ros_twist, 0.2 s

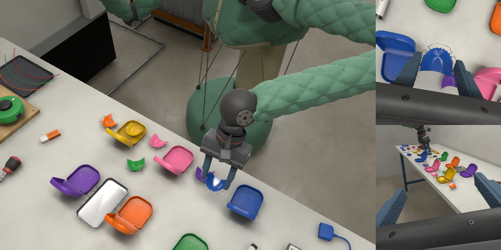R 636 -6 244, -3 100 -7, 95 5 29, 110. L 524 763 121, 31 24 -92, 62 -79 0, 53. Camera 754 1113 867, -24 -57 -79, -92 39 1

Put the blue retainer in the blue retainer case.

right_twist: {linear: {x: -0.001, y: -0.002, z: 0.001}, angular: {x: 0.00, y: 0.00, z: 0.00}}
right_gripper: {position: 0.110}
left_twist: {linear: {x: -0.208, y: 0.082, z: -0.036}, angular: {x: -0.09, y: 0.14, z: 0.03}}
left_gripper: {position: 0.048}
